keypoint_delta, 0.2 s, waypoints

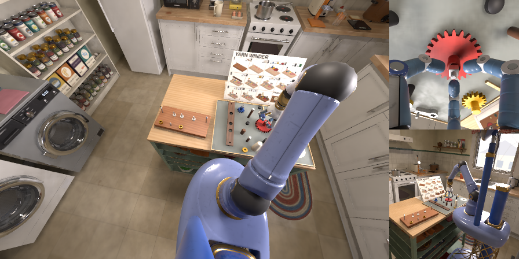R 435 660 429, 0 100 0, 11 0 99, 30, tips 0 -23 133, 20 12 132, -20 12 132. Base. Camera 712, 0 87 50, 100 0 0

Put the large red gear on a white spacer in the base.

R500521500500500496501500505t500500500i499499500m500500500 B500500500
